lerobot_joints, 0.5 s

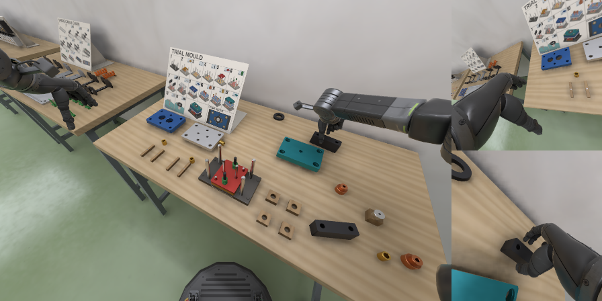R joints 101 41 -122 71 63 -68 74, 607 -414 49, -16 -21 -97, 79 -61 0, 54, tips 15 12 125, 24 81 126, 6 82 126, -10 40 66, -21 40 59. L joints 87 72 -65 92 77 -75 19, 518 440 224, 0 0 -100, -100 -1 0, 96, tips 15 12 123, 21 -106 124, 4 -106 125, -13 -107 122, -28 -104 102. Torso joints 297. Base. Head 0 46. Camera 91 1 527, 67 0 -74, 0 -100 0
{"right_j1.pos": 101.3, "right_j2.pos": 40.8, "right_j3.pos": -121.7, "right_j4.pos": 70.6, "right_j5.pos": 63.4, "right_j6.pos": -68.0, "right_j7.pos": 73.6, "right_grip.pos": 56, "right_thumb_x.pos": 15.0, "right_thumb_y.pos": 12.4, "right_thumb_z.pos": 124.8, "right_index_x.pos": 24.0, "right_index_y.pos": 80.6, "right_index_z.pos": 125.8, "right_middle_x.pos": 6.2, "right_middle_y.pos": 81.5, "right_middle_z.pos": 125.5, "right_ring_x.pos": -9.8, "right_ring_y.pos": 40.4, "right_ring_z.pos": 65.9, "right_little_x.pos": -21.1, "right_little_y.pos": 39.6, "right_little_z.pos": 59.1, "left_j1.pos": 87.3, "left_j2.pos": 72.3, "left_j3.pos": -65.1, "left_j4.pos": 92.4, "left_j5.pos": 76.8, "left_j6.pos": -75.4, "left_j7.pos": 19.3, "left_grip.pos": 100, "left_thumb_x.pos": 15.0, "left_thumb_y.pos": 12.0, "left_thumb_z.pos": 123.1, "left_index_x.pos": 21.1, "left_index_y.pos": -105.7, "left_index_z.pos": 124.2, "left_middle_x.pos": 4.0, "left_middle_y.pos": -106.2, "left_middle_z.pos": 125.3, "left_ring_x.pos": -12.6, "left_ring_y.pos": -106.9, "left_ring_z.pos": 121.5, "left_little_x.pos": -28.1, "left_little_y.pos": -104.4, "left_little_z.pos": 102.2, "t1.pos": 297.5, "forward.pos": 0.0, "left.pos": 0.0, "turn_left.pos": 0.0, "pan.pos": -0.1, "tilt.pos": 45.7}

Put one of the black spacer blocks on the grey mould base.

{"right_j1.pos": 100.3, "right_j2.pos": 40.4, "right_j3.pos": -122.0, "right_j4.pos": 70.0, "right_j5.pos": 63.0, "right_j6.pos": -67.1, "right_j7.pos": 74.3, "right_grip.pos": 51, "right_thumb_x.pos": 15.0, "right_thumb_y.pos": 17.4, "right_thumb_z.pos": 124.8, "right_index_x.pos": 24.0, "right_index_y.pos": 77.6, "right_index_z.pos": 125.8, "right_middle_x.pos": 6.2, "right_middle_y.pos": 78.5, "right_middle_z.pos": 125.5, "right_ring_x.pos": -9.9, "right_ring_y.pos": 40.1, "right_ring_z.pos": 65.4, "right_little_x.pos": -20.9, "right_little_y.pos": 39.6, "right_little_z.pos": 59.1, "left_j1.pos": 87.2, "left_j2.pos": 72.3, "left_j3.pos": -65.1, "left_j4.pos": 92.4, "left_j5.pos": 76.8, "left_j6.pos": -75.3, "left_j7.pos": 19.3, "left_grip.pos": 100, "left_thumb_x.pos": 15.0, "left_thumb_y.pos": 12.0, "left_thumb_z.pos": 123.1, "left_index_x.pos": 21.1, "left_index_y.pos": -105.7, "left_index_z.pos": 124.2, "left_middle_x.pos": 4.0, "left_middle_y.pos": -106.2, "left_middle_z.pos": 125.3, "left_ring_x.pos": -12.6, "left_ring_y.pos": -106.9, "left_ring_z.pos": 121.5, "left_little_x.pos": -28.2, "left_little_y.pos": -104.4, "left_little_z.pos": 102.2, "t1.pos": 298.0, "forward.pos": -0.2, "left.pos": 0.0, "turn_left.pos": 0.0, "pan.pos": 0.0, "tilt.pos": 45.7}
